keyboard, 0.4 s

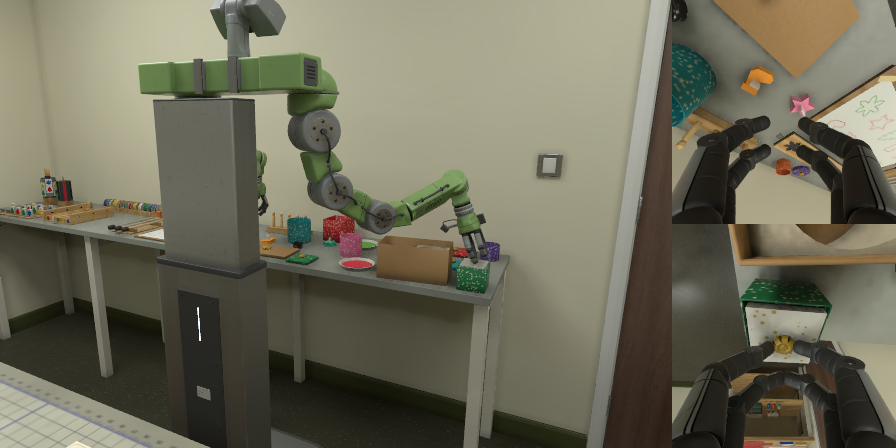R 469 437 1429, 35 93 -12, 34 0 94, 19, tips 18 -17 146, 18 18 146, -18 5 141, -18 -5 141. L -356 395 1973, -11 93 36, -96 0 -28, 30, tips 18 23 147, 18 -23 146, -18 -23 146, -18 23 146. Base. Camera 544, 0 22 97, 100 0 0

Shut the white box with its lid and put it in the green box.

R> f18 x15
